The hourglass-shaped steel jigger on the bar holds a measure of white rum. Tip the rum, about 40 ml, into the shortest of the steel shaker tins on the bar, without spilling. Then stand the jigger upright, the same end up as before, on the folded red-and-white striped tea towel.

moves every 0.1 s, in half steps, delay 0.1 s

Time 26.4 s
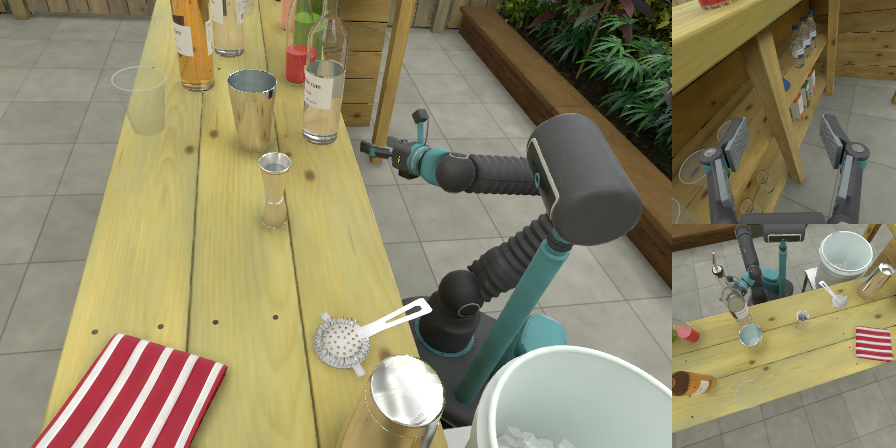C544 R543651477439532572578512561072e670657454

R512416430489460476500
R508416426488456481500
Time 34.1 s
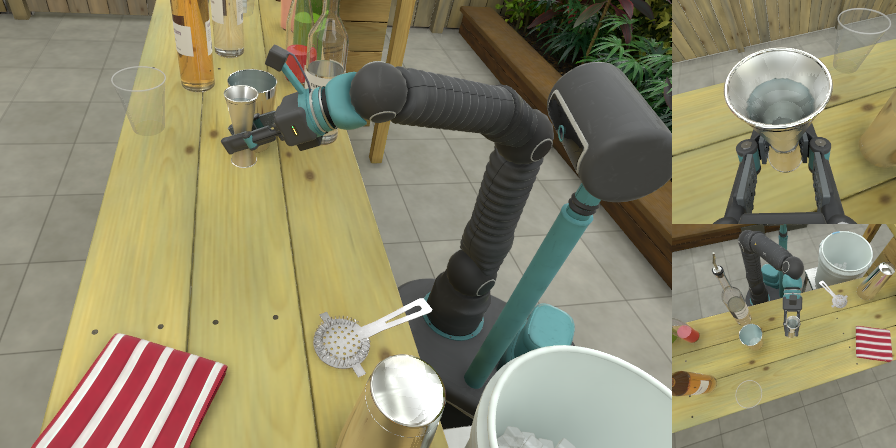C544 R472605405414548516518500598026e600615436

R470508533500528500500
R472508531500526500500
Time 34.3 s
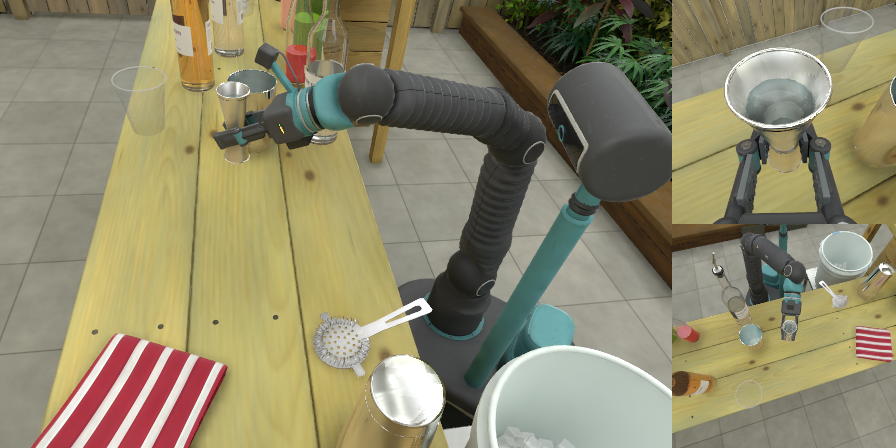C544 R469606408416548524528500596026e596616434

R473510532500526500500
R475512534501526501500
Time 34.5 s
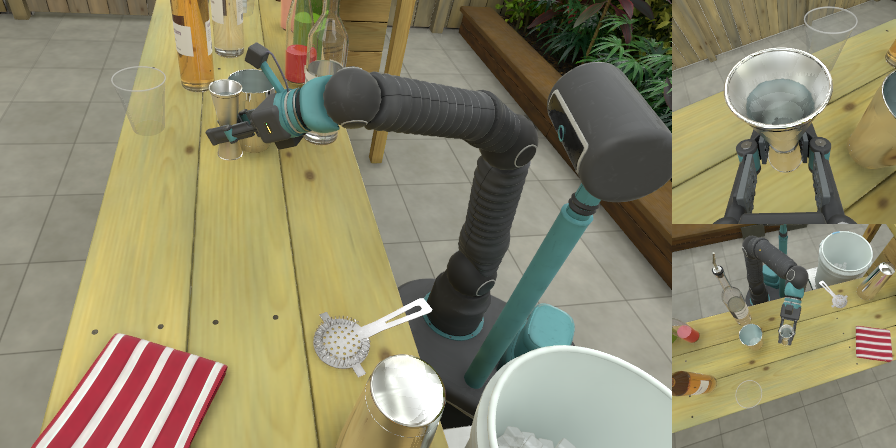C544 R466607411419549532537501593026e591617433

R473512535501528501500
R473512535499528501500
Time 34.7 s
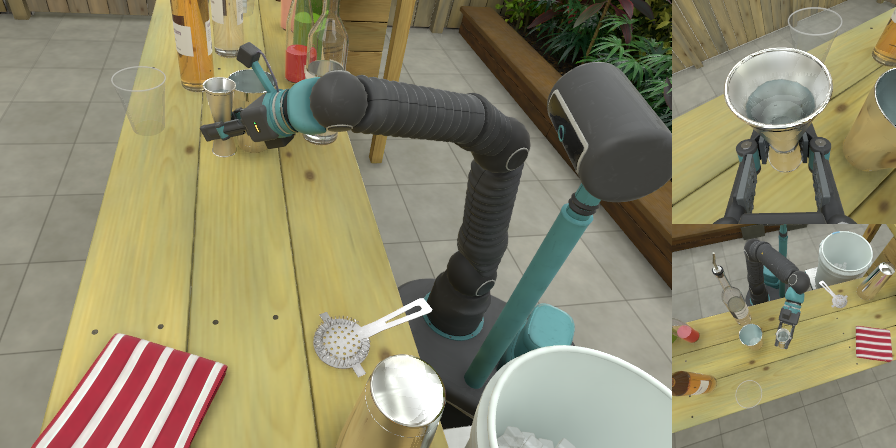C544 R463609415422548540546500589026e587618431

R476510535496528504500
R478508536491530510500
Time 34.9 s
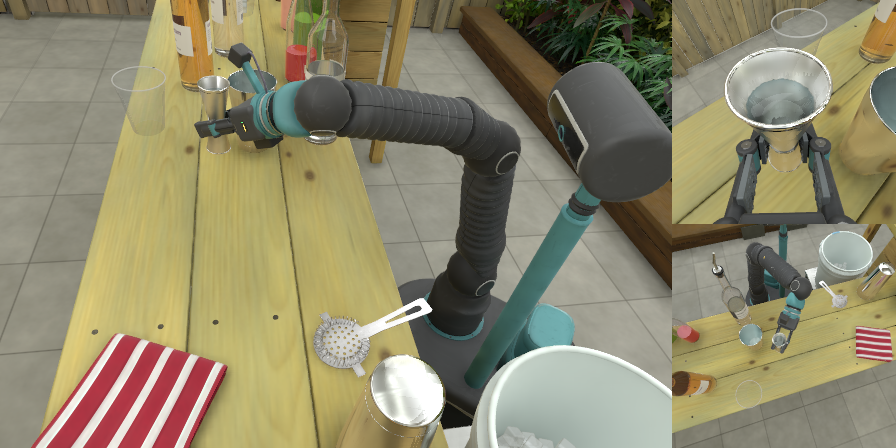C544 R460610419426548547555502584026e583619429

R481504536484530515500
R485502532480526519500
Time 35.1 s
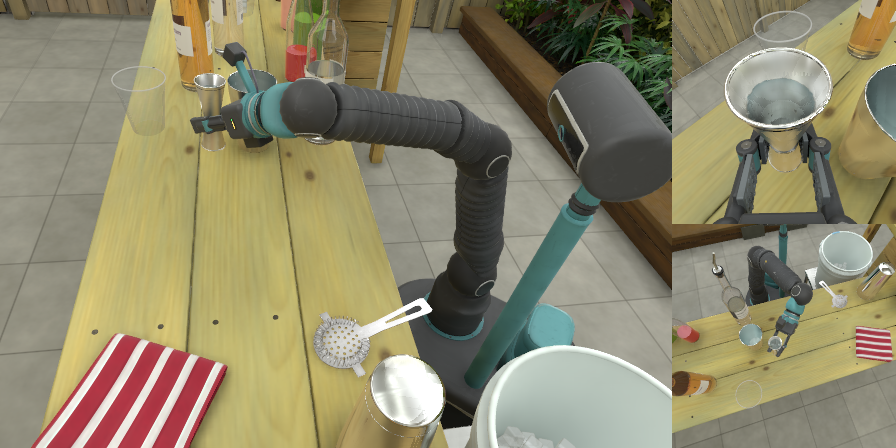C544 R457611423430547553564508577026e579620428

R490496526478522521500
R492494517477518522500
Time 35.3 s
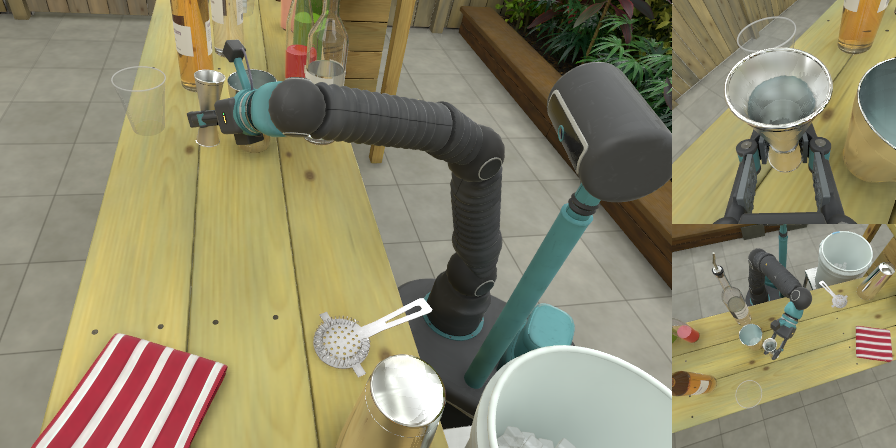C544 R456611426431546556569519570026e578621428

R496490510477514522500
R502486507479512524500
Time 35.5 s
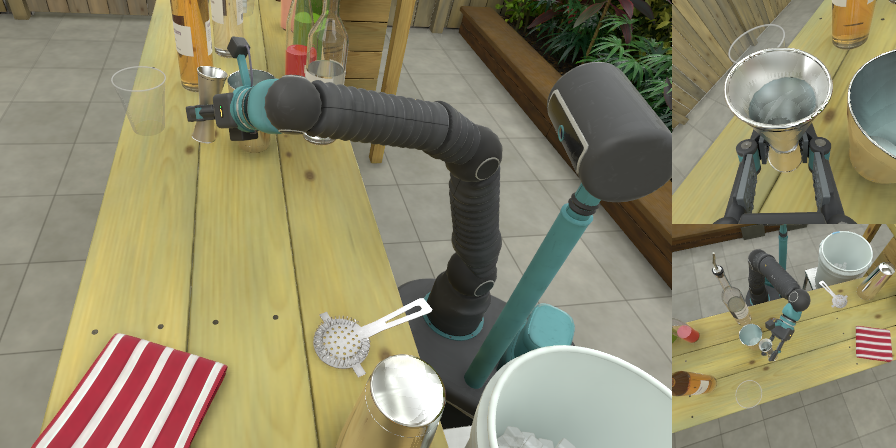C544 R455611427431546557571527564026e578621429

R505486507479510524500
R503486506479508524500
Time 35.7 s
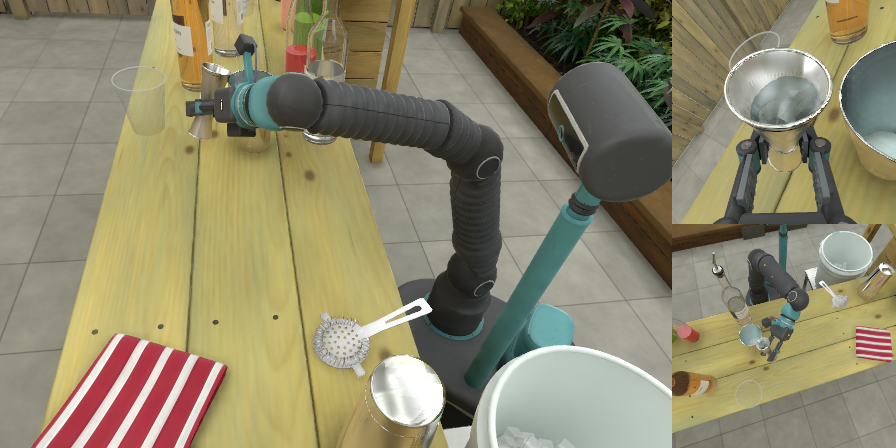C544 R455609428430544556571541557026e580620430

R503484506477508522500
R502484504477508522500
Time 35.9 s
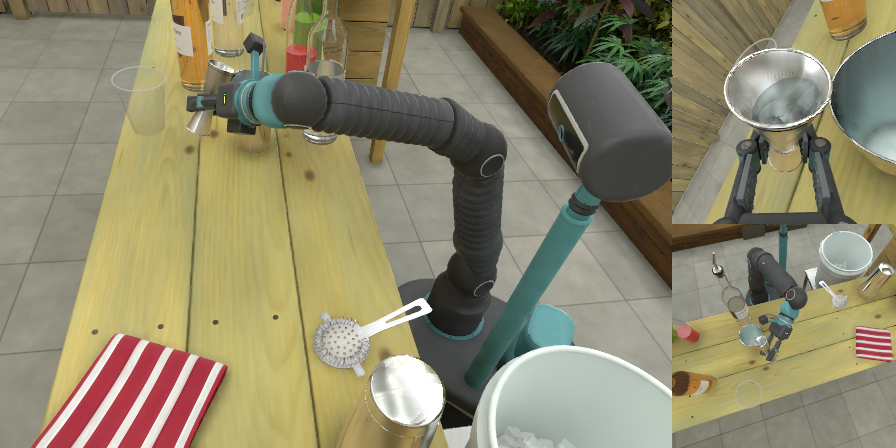C544 R456607429427542554569552551026e581619430

R497484503477508522500
R494486500479508524500
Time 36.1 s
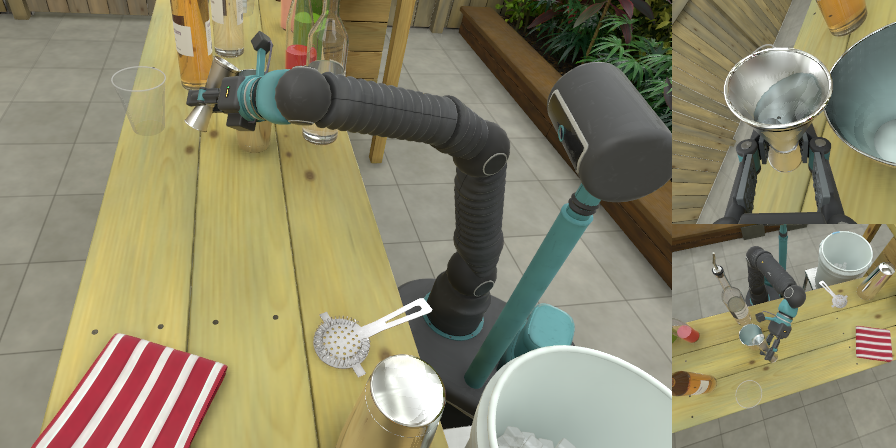C544 R456606429426541553566559546026e582619431

R496486499479508524500
R497486500477506522500
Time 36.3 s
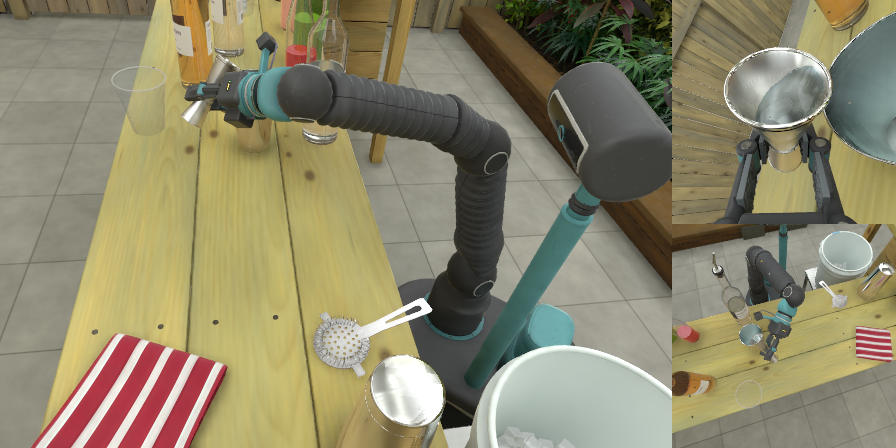C544 R455604429424539552561570537026e583619431

R497486500477506522500
R497486500477506522500
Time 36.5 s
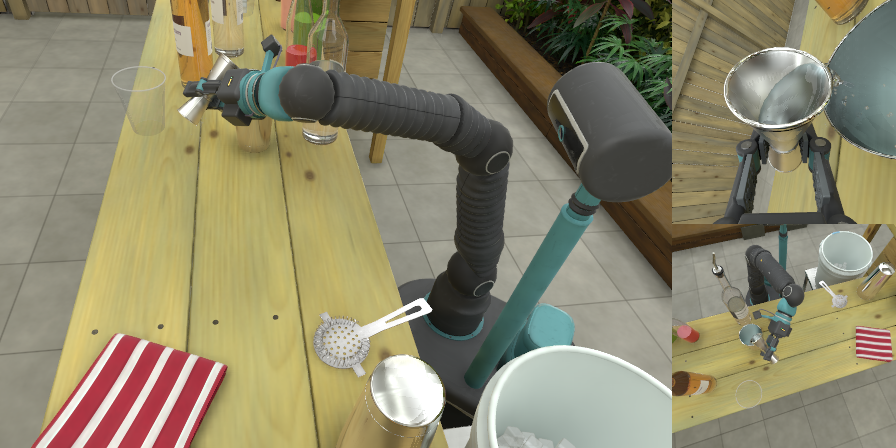C544 R455603429422537551555578529026e583619432

R497484500477506522500
R496484502479506524500
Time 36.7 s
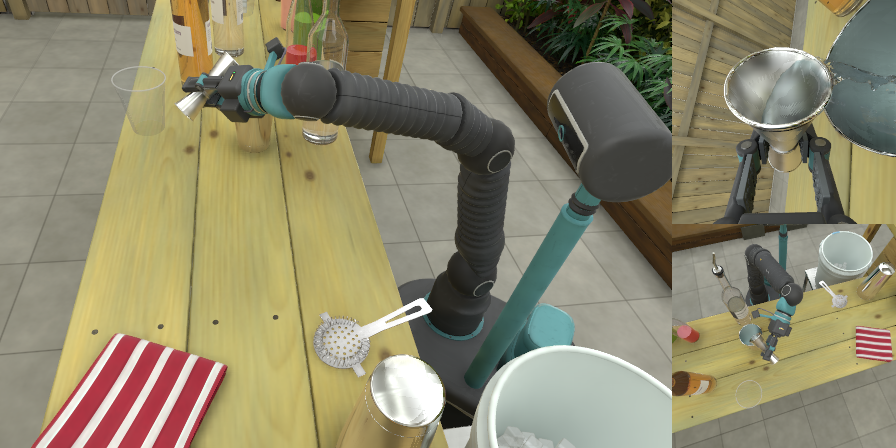C544 R454602429421535550551583523026e584618432

R499484501479506524500
R499482501477506522500
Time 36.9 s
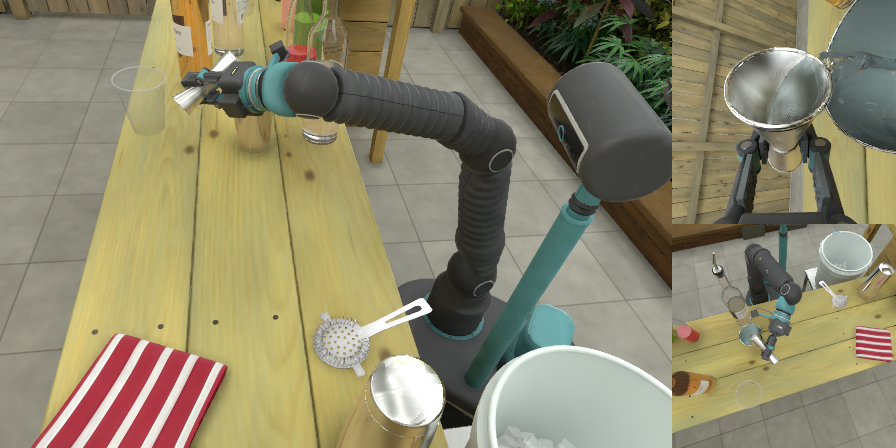C544 R454600429418531549542590512026e585618433

R500480503477506522500
R500480503479504524500
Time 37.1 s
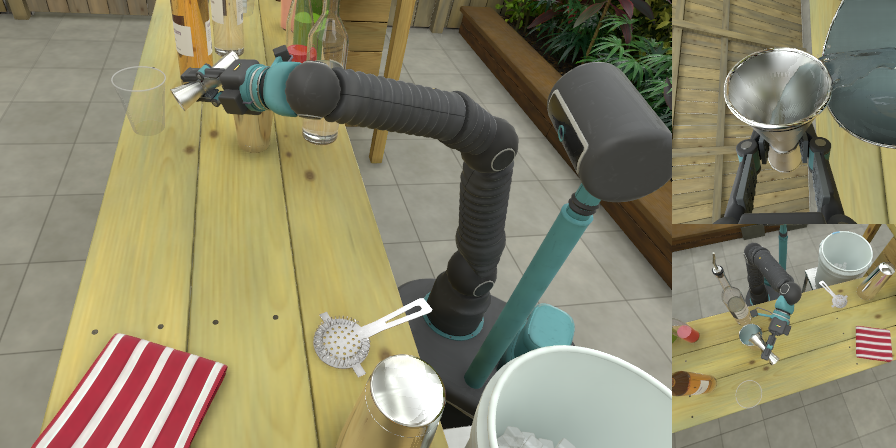C544 R454598429417529548534594503026e586618433

R502478504477504525500
R503478506476504524500
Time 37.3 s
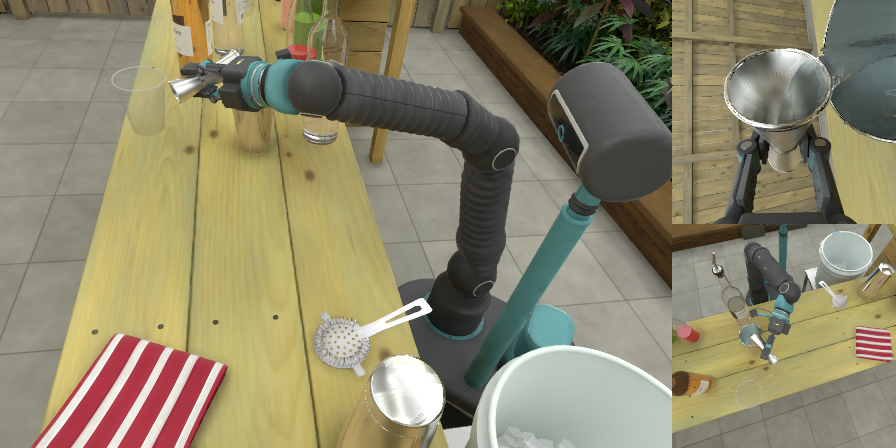C544 R454596430415525547526597495026e587617434

R503480506477504522500
R505478507479504524500
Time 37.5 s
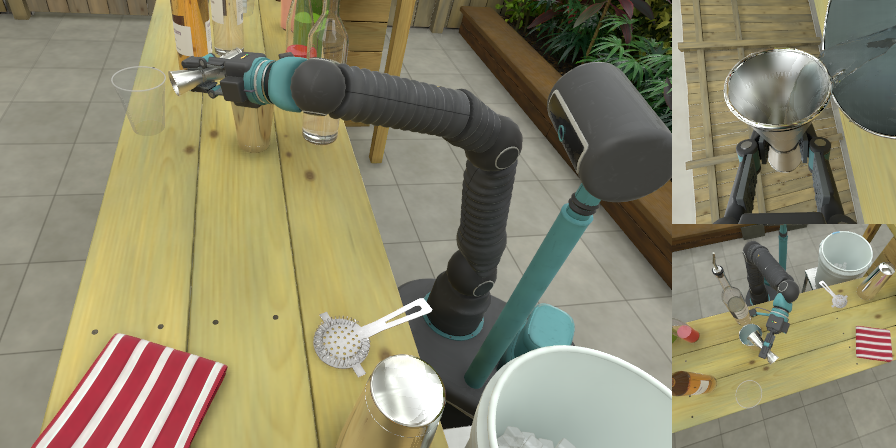C544 R454594430414522546517597486026e588617434

R505480507480502522500
R506484505485502516500
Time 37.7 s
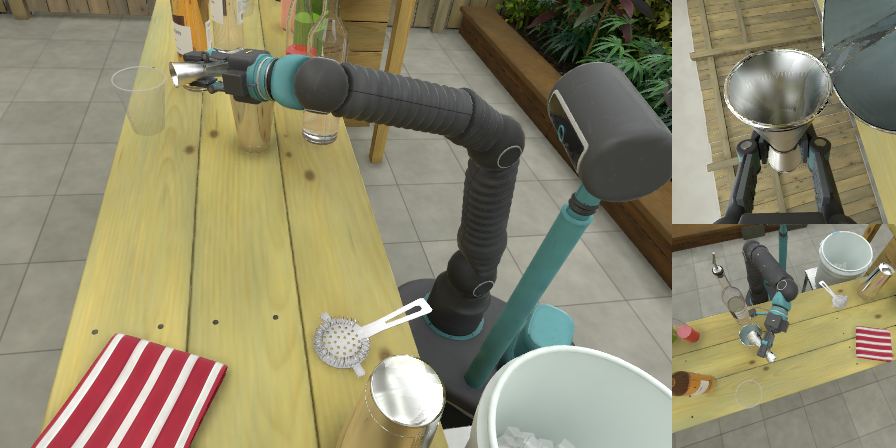C544 R454591431413518546508597478026e590617435

R504490504491502510500
hold
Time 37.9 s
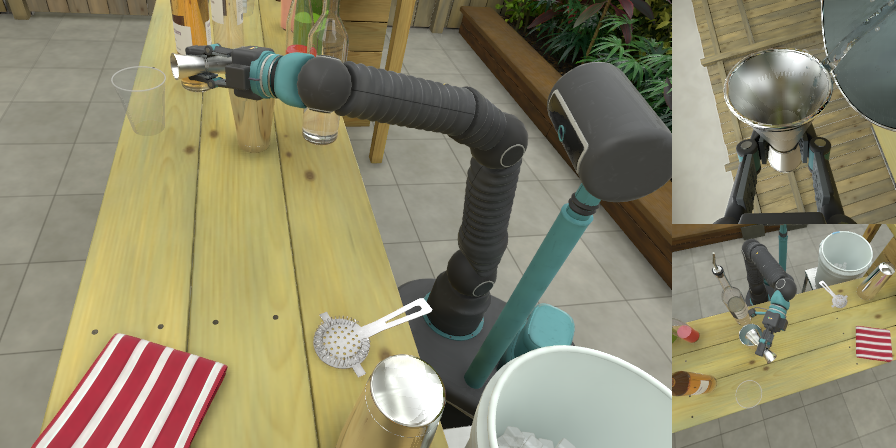C544 R455590432412516545503596473026e590617435

R500500500499500501500
R500500500
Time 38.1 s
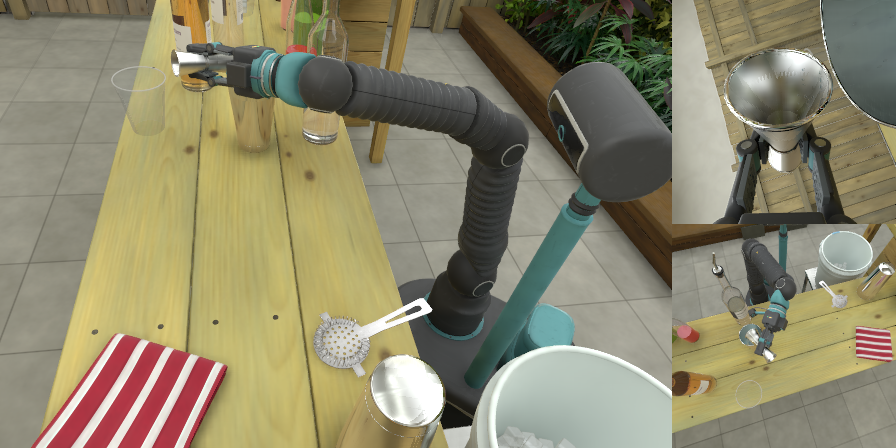C544 R455590432412515545502596472026e591617435

hold
hold
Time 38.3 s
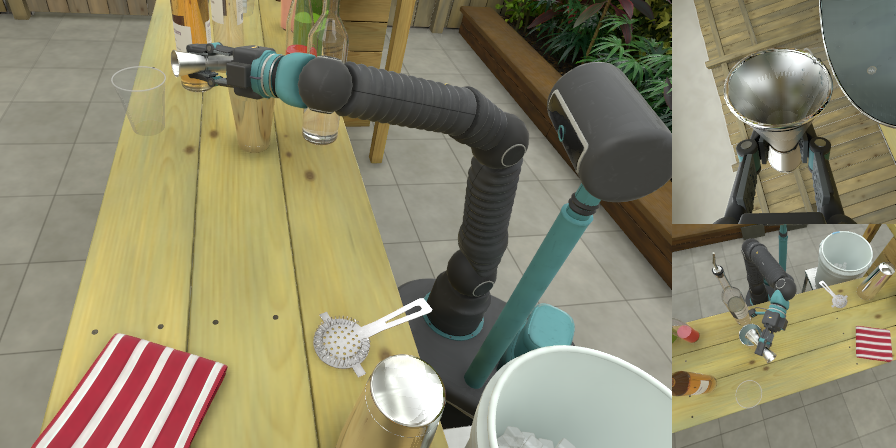C544 R455590432412515545502596472026e591617435

hold
hold
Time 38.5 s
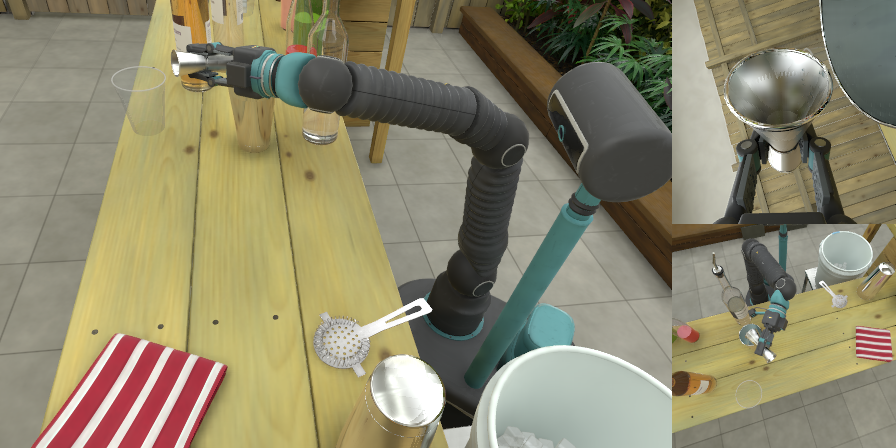C544 R455590432412515545502596472026e591617435

hold
hold
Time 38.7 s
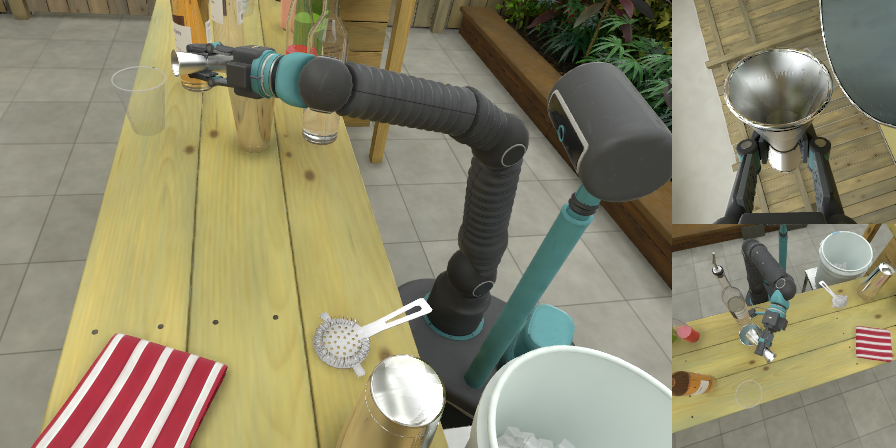C544 R455590432412515545502596472026e591617435

hold
hold
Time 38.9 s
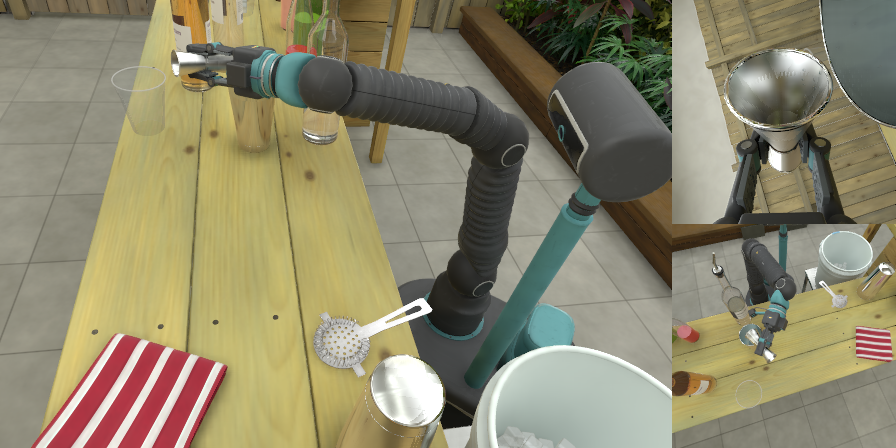C544 R455590432412515545502596472026e591617435

hold
R500500497506498497500
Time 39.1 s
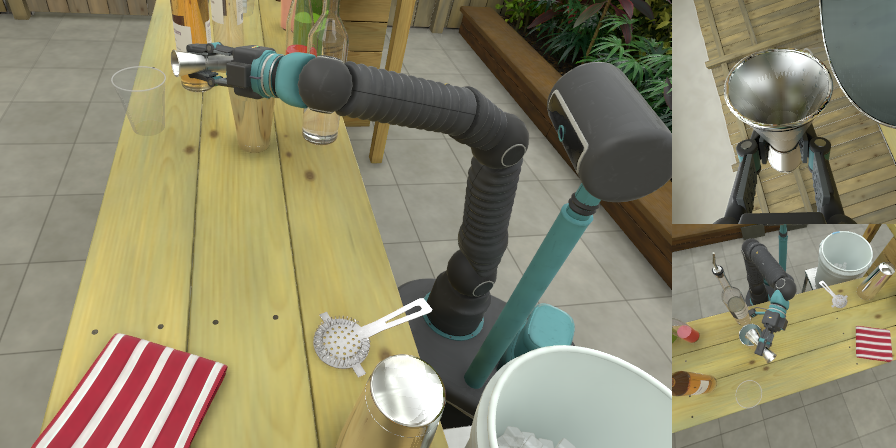C544 R455590432412515545502596472026e591617435

R498500493512498492500
R496500486523494483500
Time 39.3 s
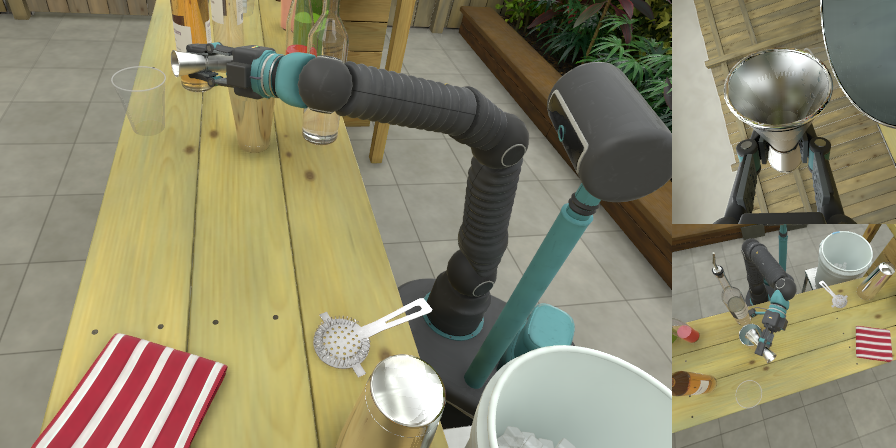C544 R455590431412515545504597474026e590617435

R496502480531490477500
R499502477538486475500
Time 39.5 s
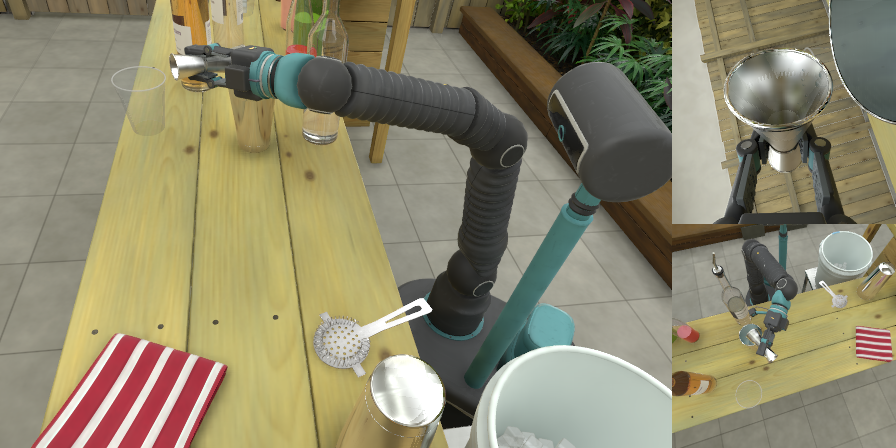C544 R454590429412517544511598484026e589617434

R503504473540482474500
R507502466538480475500
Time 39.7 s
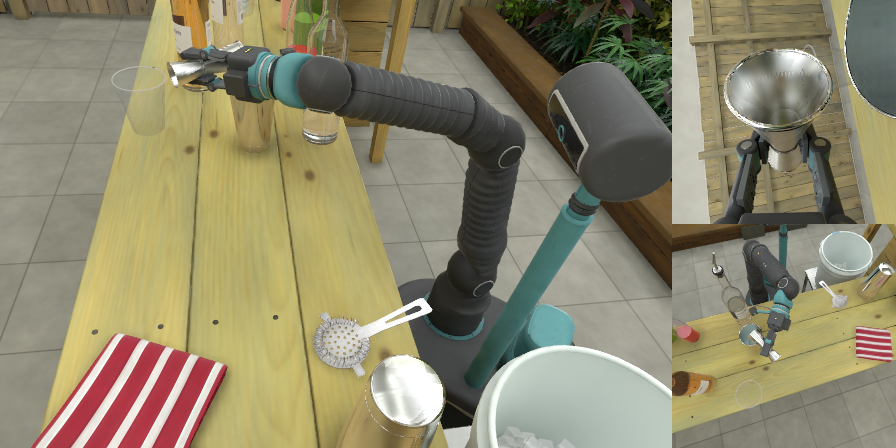C544 R454590427411519542521598499026e589617434

R508504459537476477500
R507506444539474478500
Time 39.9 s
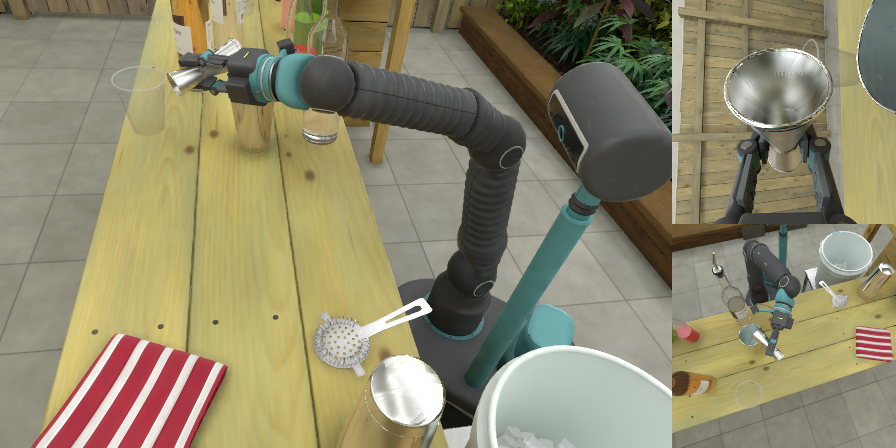C544 R455591423410521538529595515026e590617434

R504508430537472480500
R501510415535472483500
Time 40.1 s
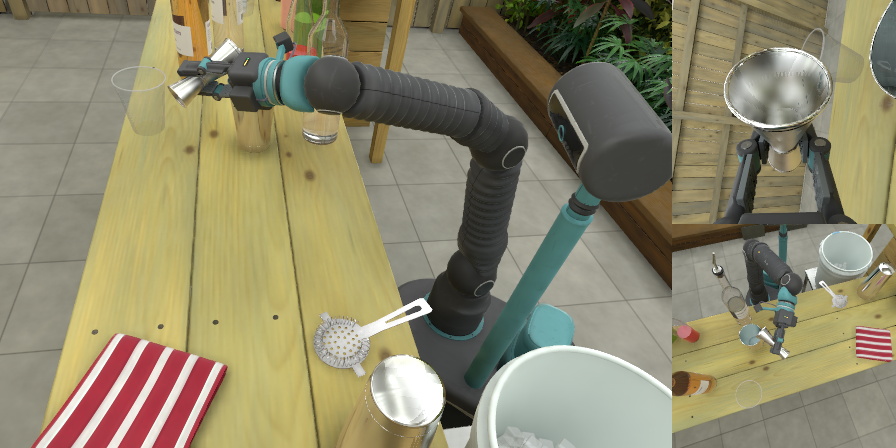C544 R456591416408523532534589531026e590617433

R503512408532470486500
R504512404531470487500
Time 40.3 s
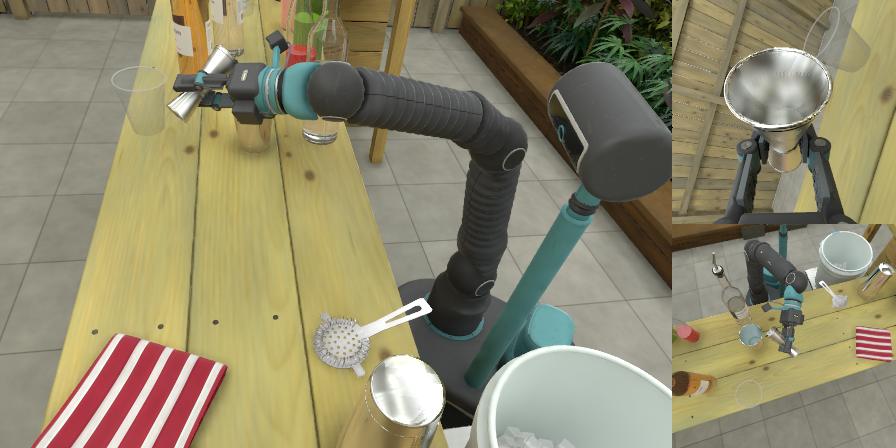C544 R456593410407525528535584542026e589617432

R502512402531470487500
R501514401529470489500
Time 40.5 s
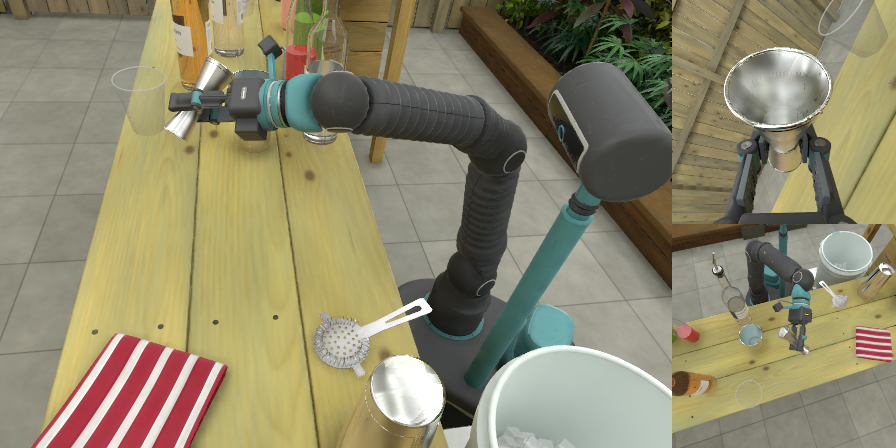C544 R456594397406527519533574558026e587618428

R502514402528468490500
R504518401529468491500
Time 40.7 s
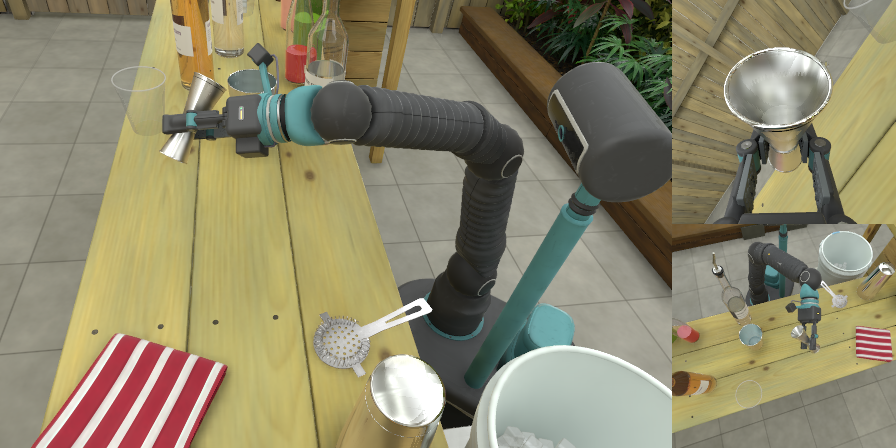C544 R457596386405530511529566569026e585619426

R504516401529468491500
R504518401529468491500
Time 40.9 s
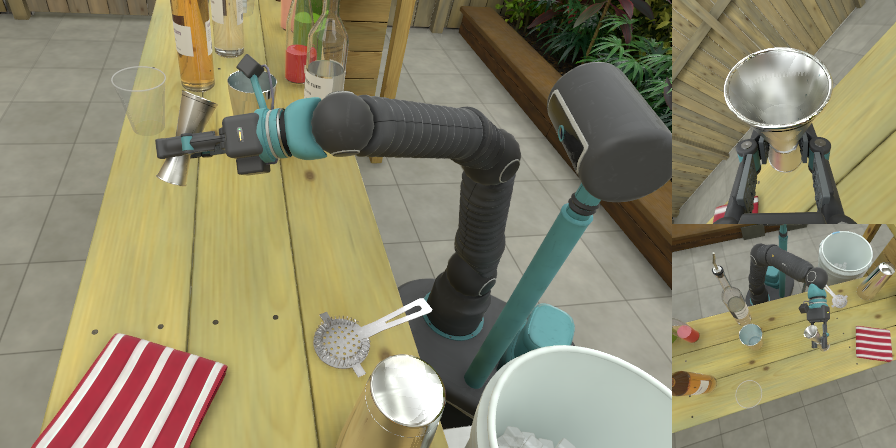C544 R457598375405532504522557579026e583620422

R504520401528468493500
R506522401528468496500
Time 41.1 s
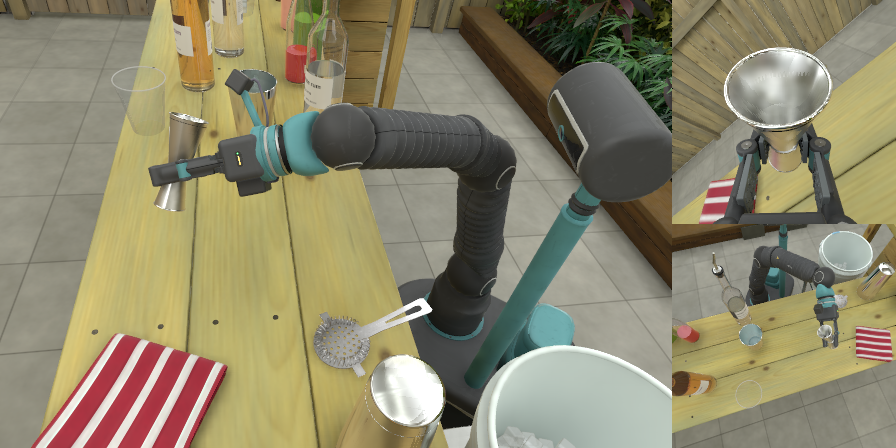C544 R457600364406535496514547587026e580622418

R506524401527468497500
R508526402525468499500
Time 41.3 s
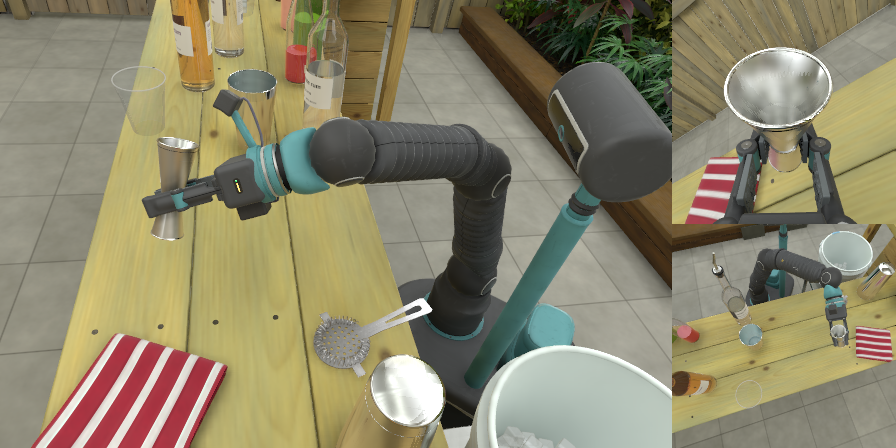C544 R458602354408537489504537593026e578624414

R508530402525468499500
R509530403525466499500
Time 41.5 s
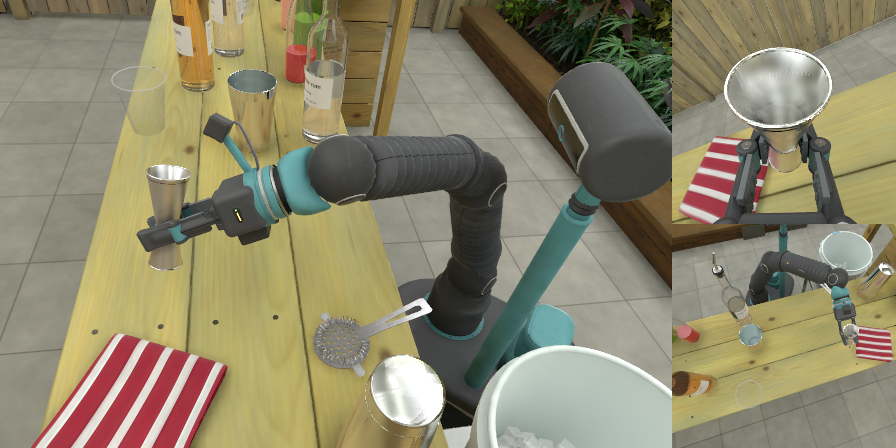C544 R459605343410539482494528596026e575626410

R510534406525466499500
R510538409524468500500
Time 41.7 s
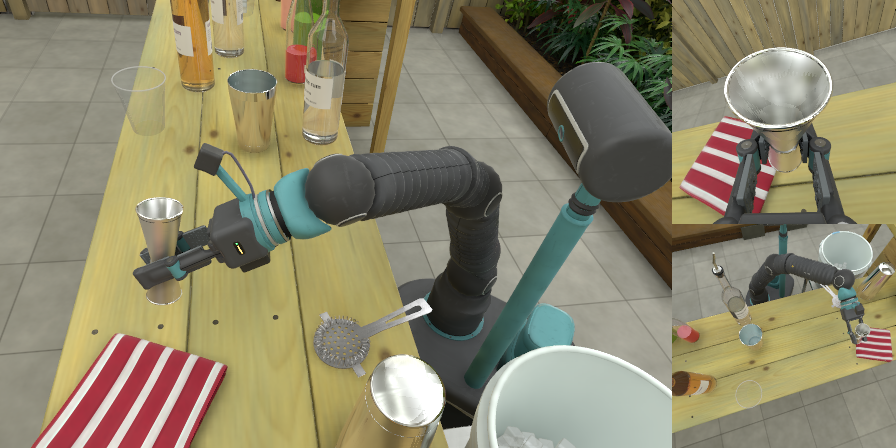C544 R460609333412542475482519597026e572629405

R510540412523468499500
R509536425520472499500
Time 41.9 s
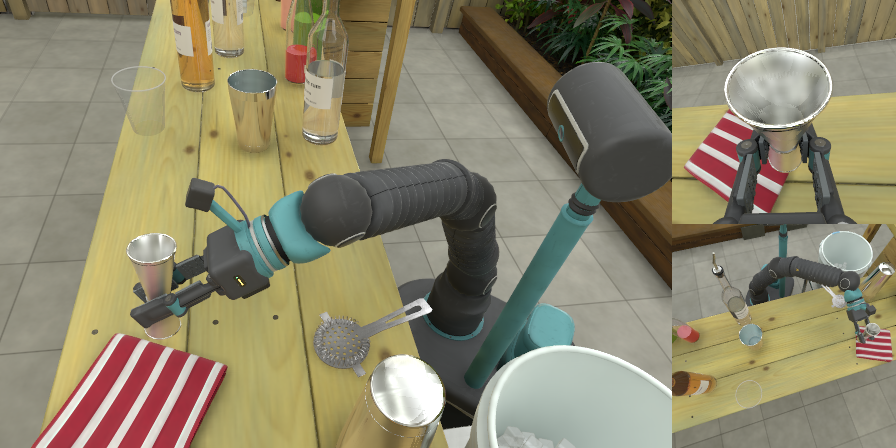C544 R461613323416544469471510595026e570632401

R508530440516478501500
R507518460510484501500
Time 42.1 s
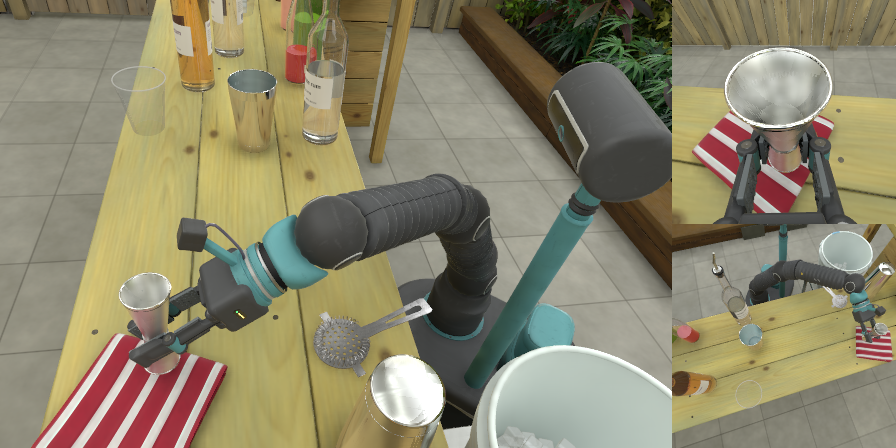C544 R462617315419547465462504592026e568635397

R503510479506492500500
R501502493
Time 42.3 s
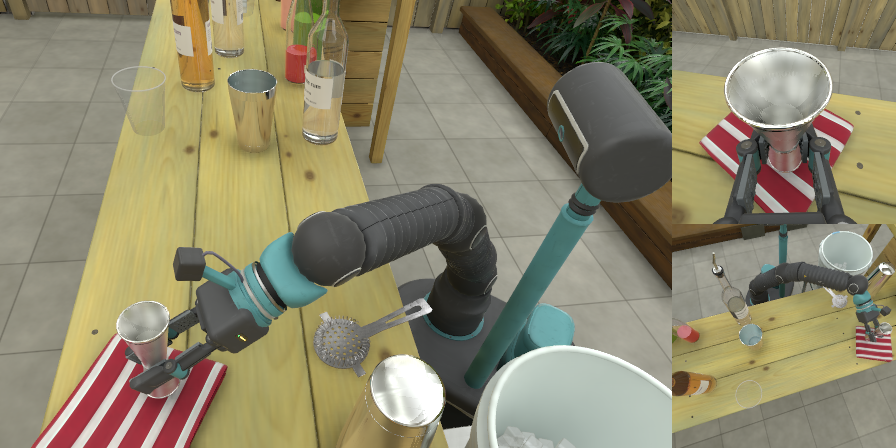C544 R463619312420548463458501591026e567636396

R500502497500498500500
hold
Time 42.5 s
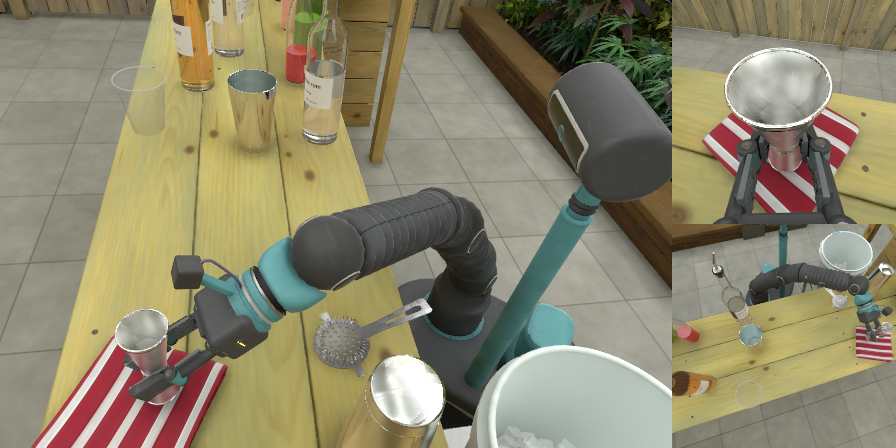C544 R463619311421548462457500590026e567637395

hold
R500498503
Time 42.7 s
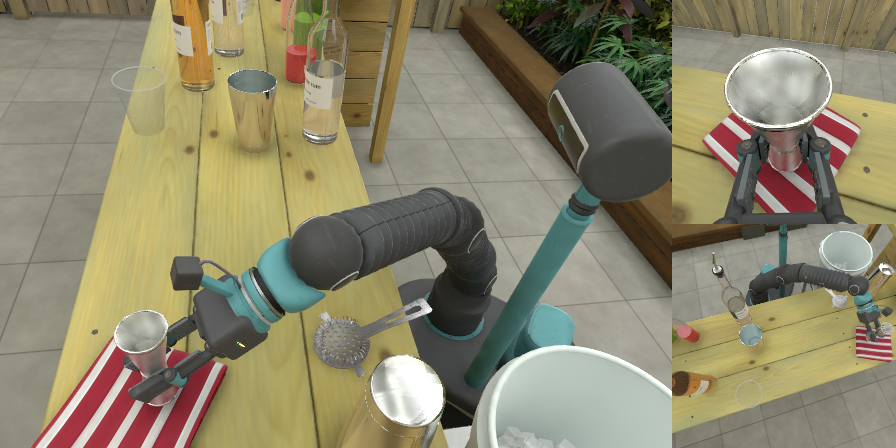C544 R463619311421548461456500590026e567636395

hold
R500498503
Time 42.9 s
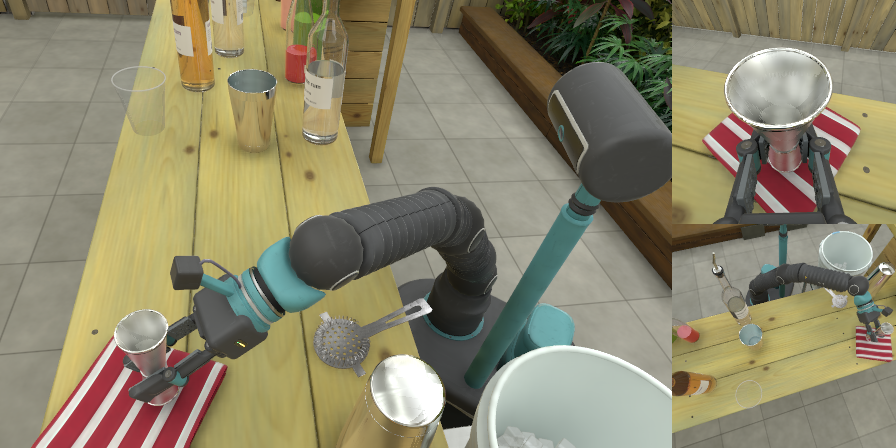C544 R462619311421548461456500590026e567636396

R500498503
hold
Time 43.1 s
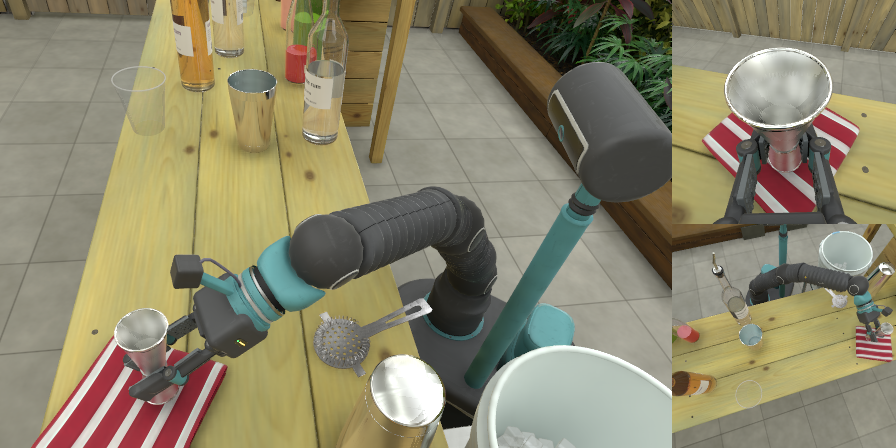C544 R462619311421548461456500590026e567636396

hold
hold
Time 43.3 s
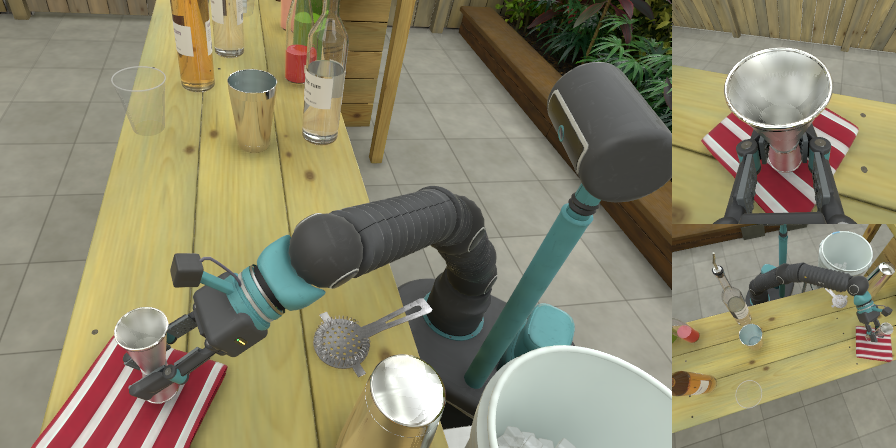C544 R462619311421548461456500590026e567636396

R500502500
R501506501
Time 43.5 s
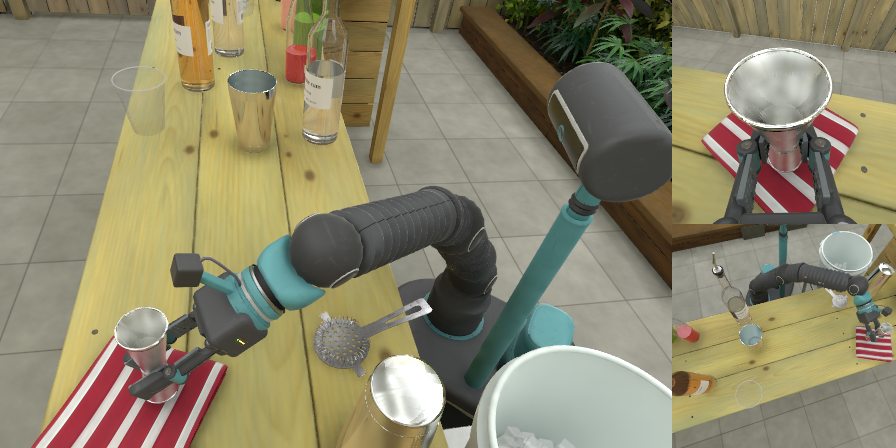C544 R462619311421548461456500590026e567636396

R501508501
R501508501
